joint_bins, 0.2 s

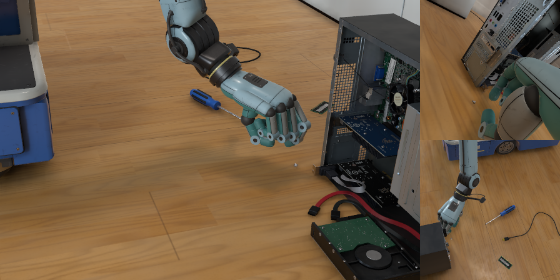R joints -85 90 48 24 54 -41 -18, 414 680 41, 20 19 -96, 69 67 27, 8, tips 21 38 128, 21 75 130, 7 51 88, -12 48 79, -25 46 71. Camera 1283 236 573, -83 29 -47, 32 95 3

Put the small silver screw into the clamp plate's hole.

129 131 128 123 134 132 149 18 128 128 128 128 128 128 128 128 128 128 128 128 128 128 128
